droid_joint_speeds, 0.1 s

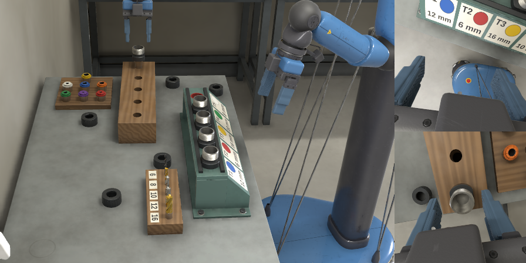R joints 14 35 60 15 -96 -93, 632 -299 182, 5 25 -97, 98 -17 0, 58. L joints 10 -13 135 0 -106 -10, 381 269 243, 28 5 -96, 0 -100 -5, 94. Torso joints 837. Base. Camera 886 1424 947, -22 -81 -54, -97 24 4

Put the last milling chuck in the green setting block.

[0.01, 0.03, -0.40, -0.01, 0.35, -0.10, 0.38, 0.00, 0.00, 0.00, 0.00, 0.00, 0.00, 0.00, 0.000, 0.000, 0.000, 0.00]
